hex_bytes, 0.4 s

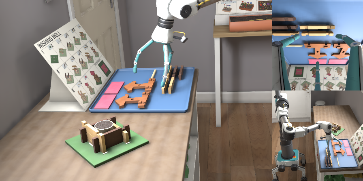R 25 523 1404, -25 97 6, -65 -12 -75, 148, tips 0 -80 199, 70 40 200, -70 40 200. Base. Camera 1383, -4 38 92, 100 10 0

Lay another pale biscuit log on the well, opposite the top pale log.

8267EA8AD7F881F806266800800800800800800800800800800800800
